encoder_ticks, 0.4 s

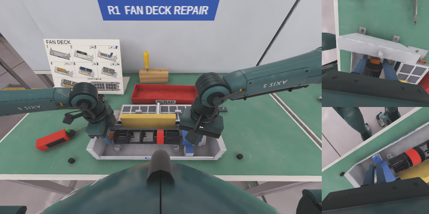R joints 106 37 -111 130 -82 74 107, 301 -113 115, -8 -1 -100, 31 95 -3, 8. L joints 87 57 -101 126 -99 79 -20, 356 203 63, 0 -2 -100, 100 0 1, 44. Torso joints 366. Base. Head 0 47. Camera 109 0 493, 68 0 -73, 0 -100 0
3258,2468,788,3528,1119,2888,3263,8,3035,2693,900,3478,917,2945,1817,44,366,0,0,2048,2047,2583

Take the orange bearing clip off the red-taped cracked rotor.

3291,2554,794,3405,1178,2956,3054,0,3025,2692,895,3474,905,2936,1817,0,368,0,0,2048,2048,2583
